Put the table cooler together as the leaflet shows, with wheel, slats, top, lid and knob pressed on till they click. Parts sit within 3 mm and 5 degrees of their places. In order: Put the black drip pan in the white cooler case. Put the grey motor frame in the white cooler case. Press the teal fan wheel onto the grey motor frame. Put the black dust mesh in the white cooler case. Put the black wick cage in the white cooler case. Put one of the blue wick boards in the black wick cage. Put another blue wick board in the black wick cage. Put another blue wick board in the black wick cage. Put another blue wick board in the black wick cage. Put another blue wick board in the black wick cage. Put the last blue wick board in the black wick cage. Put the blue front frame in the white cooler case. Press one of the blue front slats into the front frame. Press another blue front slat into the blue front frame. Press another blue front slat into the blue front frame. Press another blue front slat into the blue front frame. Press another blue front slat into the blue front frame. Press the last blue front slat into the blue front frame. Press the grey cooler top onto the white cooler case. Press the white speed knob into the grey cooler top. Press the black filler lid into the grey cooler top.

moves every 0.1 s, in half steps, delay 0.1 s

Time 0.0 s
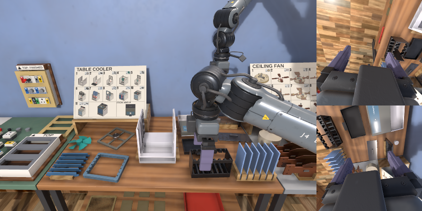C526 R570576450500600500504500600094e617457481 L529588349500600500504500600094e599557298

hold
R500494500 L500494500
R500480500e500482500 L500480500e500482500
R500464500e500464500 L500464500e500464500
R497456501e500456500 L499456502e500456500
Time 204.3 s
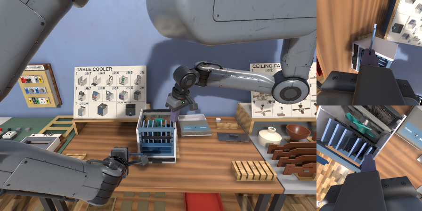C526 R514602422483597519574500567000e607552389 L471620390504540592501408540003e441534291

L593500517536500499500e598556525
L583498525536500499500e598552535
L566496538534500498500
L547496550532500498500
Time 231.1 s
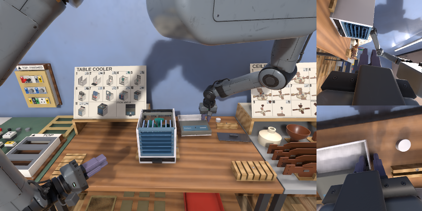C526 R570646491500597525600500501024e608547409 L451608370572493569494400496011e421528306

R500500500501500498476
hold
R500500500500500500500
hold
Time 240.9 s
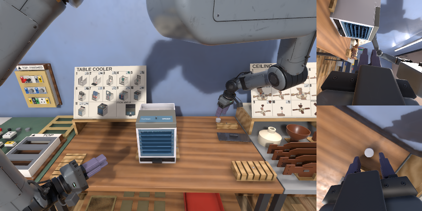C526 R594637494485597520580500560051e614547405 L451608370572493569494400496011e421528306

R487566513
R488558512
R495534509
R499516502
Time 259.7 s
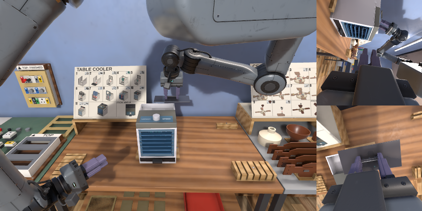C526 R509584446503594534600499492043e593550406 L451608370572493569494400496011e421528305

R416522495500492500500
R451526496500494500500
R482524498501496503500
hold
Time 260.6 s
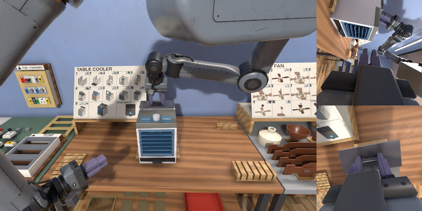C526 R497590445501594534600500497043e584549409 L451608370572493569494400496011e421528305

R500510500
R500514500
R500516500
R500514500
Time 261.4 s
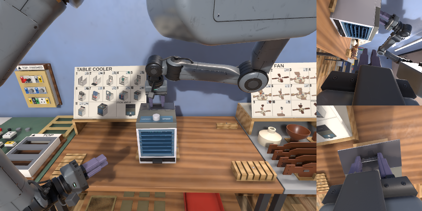C526 R497593445501594534600500497043e584549408 L451608370572493569494400496011e421528306

R500496500
R500494500
hold
hold
R500494500500500500513 L500500500500500500540
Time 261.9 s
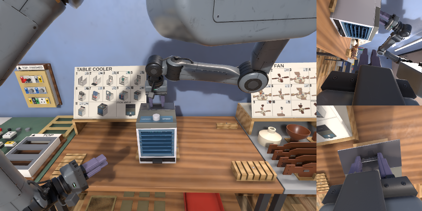C526 R497593445501594534600500497043e584549409 L451608370572493569494400496011e421528305

L500500500500500500540
L500500500500500500540
L499500502500500500540
L499500502500500500540
L499500502500500500528
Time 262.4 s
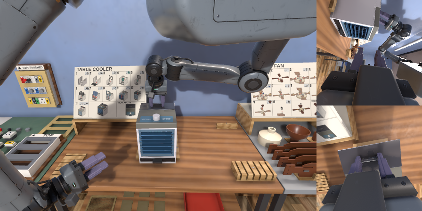C526 R497593445501594534600500497043e585549409 L450608370572493569494400496046e421527305

hold
hold
R501500498498500499500
hold
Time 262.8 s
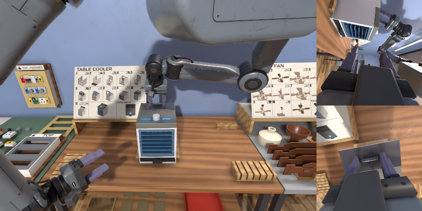C526 R497592445501594534600500497056e584549408 L450608370572493569494400496060e421527305

R499496497
R499484494
R499464486500500500504
R499442478
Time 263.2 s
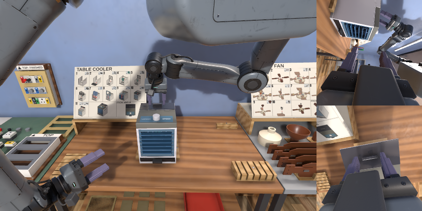C526 R497588443501594533600500497056e584549408 L450608370572493569494400496060e421527305

R500432474
R499434476 L500500500
R498448480e485502491
R499466486
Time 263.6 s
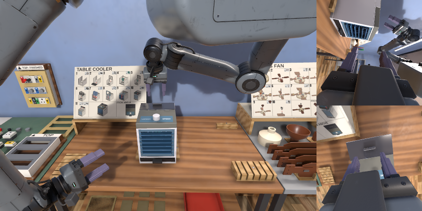C526 R496574438501594534600500497056e581550406 L450608370572493569494400496060e421528305

R501482491
hold
hold
hold
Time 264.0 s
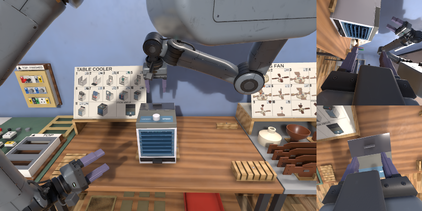C526 R496572437501594533600500497060e580550406 L451608370572493569494400496060e421528305

hold
hold
hold
hold
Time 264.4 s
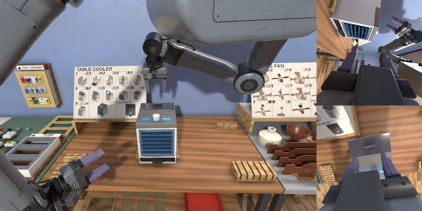C526 R496572437501594533600500497060e580550406 L450608370572493569494400496060e421528305

hold
hold
hold
hold
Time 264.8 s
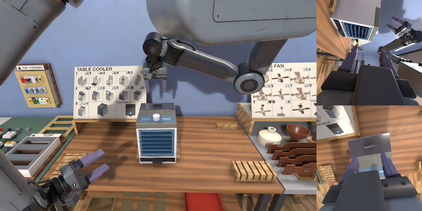C526 R496572437501594533600500497060e580550406 L450608370572493569494400496060e421527305

done
